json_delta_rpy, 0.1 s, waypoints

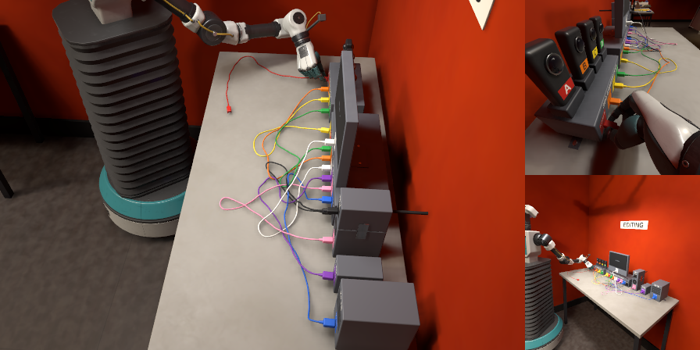R 567 -472 38, 48 -34 -81, -64 -76 -6, 1, tips 12 37 123, 16 60 126, 6 45 63, -10 42 56, -22 41 51. Base. Camera -353 -1631 1089, 34 59 -73, 87 -50 0

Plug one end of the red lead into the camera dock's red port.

{"arm": {"position": {"x": 7.8, "y": -2.2, "z": 0.3}, "rotation": {"roll": 0.4, "pitch": -1.7, "yaw": -0.5}, "grip": 0.00, "thumb": {"thumb_x": 6.6, "thumb_y": 30.2, "thumb_z": -15.1}, "index": {"index_x": 6.9, "index_y": -34.1, "index_z": -18.0}, "ring": {"ring_x": -0.2, "ring_y": 0.3, "ring_z": -0.2}, "little": {"little_x": 0.7, "little_y": -0.8, "little_z": 0.3}}, "base": {"forward": 0.5, "left": 0.2, "turn_left": 0.0}}
